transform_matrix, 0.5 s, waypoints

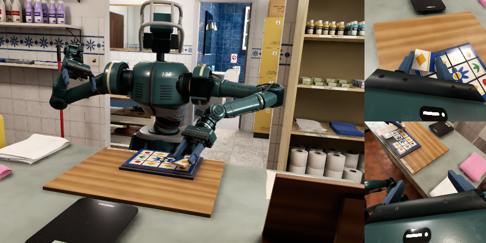R 302 -255 251, 57 54 -62, 80 -52 29, 110. L 515 244 72, 72 -35 -60, -47 -88 -5, 54. Base. Camera 1425 441 413, -95 -22 -23, -23 97 5
right matrix: 0.164 0.804 0.572 0.302 0.667 -0.517 0.536 -0.255 0.727 0.293 -0.621 0.251; gripper: 0.110
left matrix: 0.515 -0.470 0.717 0.515 -0.320 -0.881 -0.348 0.244 0.795 -0.050 -0.605 0.072; gripper: 0.054
base: 0.000 0.000 0.000

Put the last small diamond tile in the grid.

right matrix: 0.164 0.804 0.572 0.302 0.667 -0.517 0.536 -0.255 0.727 0.294 -0.621 0.251
left matrix: 0.241 -0.877 0.415 0.447 -0.575 -0.474 -0.667 0.216 0.782 -0.078 -0.619 0.069; gripper: 0.048
